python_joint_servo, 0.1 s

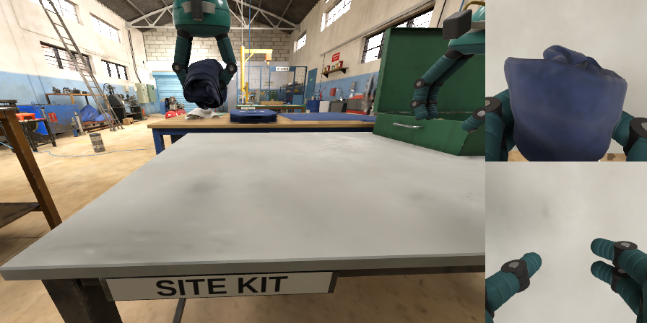R joints 94 98 -57 118 96 -83 35, 480 -338 146, 18 0 -98, 97 18 18, 44, tips 0 -31 146, 12 30 146, -12 30 147. L joints 117 49 -64 95 -90 100 -18, 540 67 184, 13 1 -99, 1 -100 -1, 17, tips 0 17 146, 12 -17 147, -12 -17 147. Torso joints 369. Base. Head 0 20. Camera 186 0 171, 94 0 -34, 0 -100 0
right.servo_j([1.646, 1.712, -0.997, 2.057, 1.670, -1.444, 0.616])
right.gripper.move(0.044)
right.move_thumb(0.000, -0.031, 0.146)
right.move_index(0.012, 0.030, 0.146)
right.move_middle(-0.012, 0.030, 0.147)
left.servo_j([2.048, 0.858, -1.121, 1.654, -1.571, 1.741, -0.312])
left.gripper.move(0.017)
left.move_thumb(0.000, 0.017, 0.146)
left.move_index(0.012, -0.017, 0.147)
left.move_middle(-0.012, -0.017, 0.147)
torso.move(0.369)
base.move(0.000, 0.000, 0.000)
head.move(0.000, 0.348)

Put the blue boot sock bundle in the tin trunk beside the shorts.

left.gripper.move(0.014)
left.move_thumb(0.000, 0.016, 0.145)
left.move_index(0.012, -0.016, 0.146)
left.move_middle(-0.012, -0.015, 0.146)
base.move(0.000, -0.009, 0.000)
head.move(0.002, 0.349)
